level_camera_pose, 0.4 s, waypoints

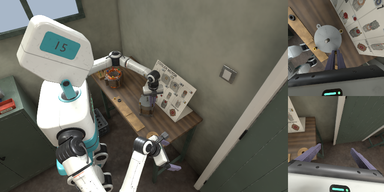R 144 870 390, 58 79 19, 32 0 -95, 128. L 60 963 811, 0 100 0, 98 0 20, 9. Camera 1891, 0 73 68, 100 0 0
R536717348558579519532500405128 L515741453500600500598500520009

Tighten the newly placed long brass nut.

R536717347 L515741453500600500577500436000
